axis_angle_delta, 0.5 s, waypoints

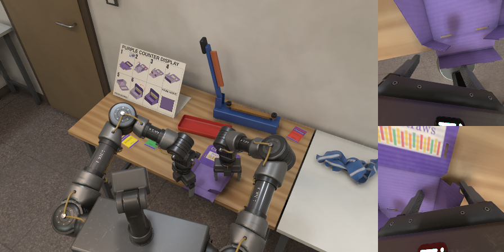R 551 -157 16, 2 -5 -100, 22 -98 5, 89. L 443 14 46, 1 4 -100, -61 -79 -3, 100. Base. Camera -302 -271 1244, 66 22 -72, 29 -96 -3

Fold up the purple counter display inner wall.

right position: -0.1 0.0 -0.6; rotation: -0.93 0.26 0.26 1.1; gripper: 9.0
left position: 1.5 -0.2 -3.3; rotation: 0.01 0.01 1.00 3.0; gripper: 10.0
base: 0.0 0.0 0.0
